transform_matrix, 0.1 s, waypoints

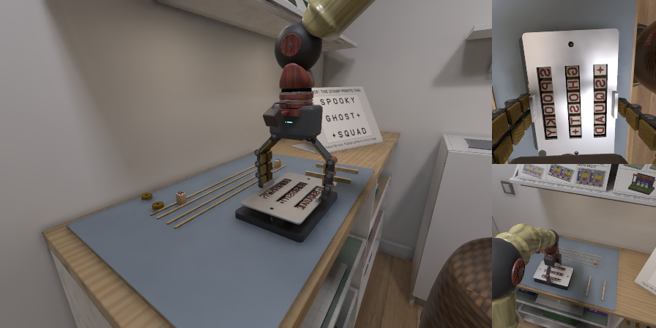R 409 224 53, 0 -1 -100, -92 -38 0, 125. Camera 68 533 261, 83 -47 -31, -50 -86 -3
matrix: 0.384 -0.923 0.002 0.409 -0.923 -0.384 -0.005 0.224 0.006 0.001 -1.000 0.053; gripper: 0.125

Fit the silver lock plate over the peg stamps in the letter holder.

matrix: 0.384 -0.923 -0.008 0.408 -0.923 -0.384 -0.006 0.224 0.002 0.009 -1.000 0.046; gripper: 0.116
